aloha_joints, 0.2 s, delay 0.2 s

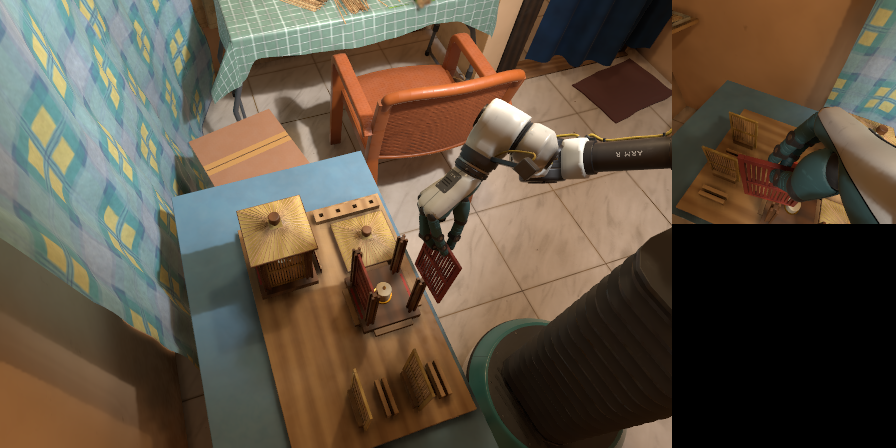R joints 31 41 120 56 -96 43, 499 -292 398, 5 43 -90, 99 -11 0, 1, tips 15 37 125, 25 52 126, 7 53 126, -10 42 57, -22 41 52. Torso joints 431. Base. Camera 844 -23 1100, -23 -47 -85, -91 42 1
[0.536, 0.717, 2.090, 0.979, -1.674, 0.750, 0.01, 0.015, 0.037, 0.125, 0.025, 0.052, 0.126, 0.007, 0.053, 0.126, -0.010, 0.042, 0.057, -0.022, 0.041, 0.052, 0.431, 0.000, 0.000, 0.000]

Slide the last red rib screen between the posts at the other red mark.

[0.390, 1.078, 1.998, 1.253, -1.356, 0.705, 0.00, 0.016, 0.047, 0.122, 0.023, 0.048, 0.124, 0.006, 0.049, 0.124, -0.010, 0.042, 0.058, -0.021, 0.041, 0.052, 0.431, 0.000, 0.000, 0.000]
